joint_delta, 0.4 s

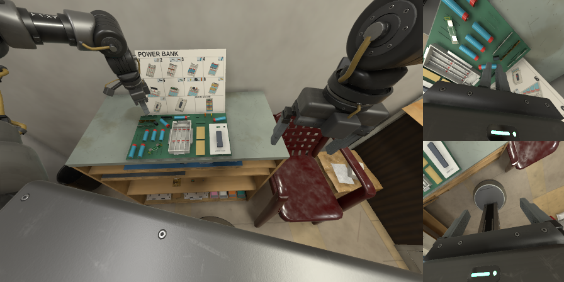R joints 153 21 -118 135 -46 39 -155, 338 -146 1171, 0 0 -100, 0 -100 0, 110. L joints 121 45 -131 100 -69 18 92, 521 396 1004, 0 0 -100, 75 67 0, 10. Torso joints 744. Base. Camera 121 15 1430, 57 12 -81, 21 -98 0

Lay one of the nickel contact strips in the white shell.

R500499500500500501501500 L415553524480513432197500
